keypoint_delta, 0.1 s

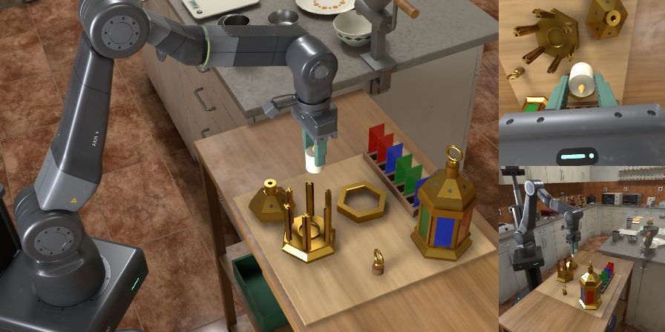R 59 960 1091, 0 100 1, -40 -1 92, 37. Base. Camera 1976, -5 67 74, 100 8 0

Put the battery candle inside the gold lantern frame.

R488493455497500501502501494 B500500500
